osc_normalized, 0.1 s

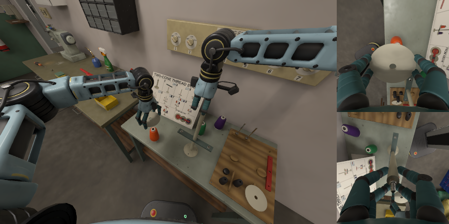R 453 -93 360, 0 0 -100, -93 36 0, 14, tips 18 -14 130, 19 16 131, -19 6 128, -19 -6 128. L 487 127 236, 0 0 -100, 86 -50 0, 86, tips 19 51 132, 19 -51 132, -19 -52 132, -19 51 132. Base. Camera 134 6 675, 68 5 -74, 8 -100 0

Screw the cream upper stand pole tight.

[-0.002, 0.003, 0.007, 0.000, 0.000, 0.000, 0.63, -0.001, -0.011, 0.001, 0.000, 0.016, 0.000, 0.000, 0.011, 0.001, 0.000, -0.011, 0.001, 0.000, 0.000, 0.000, 0.000, 0.000, 0.000, -0.27, 0.000, 0.000, 0.000, 0.000, 0.000, 0.000, 0.000, 0.000, 0.000, 0.000, 0.000, 0.000, 0.000, 0.000, 0.000]
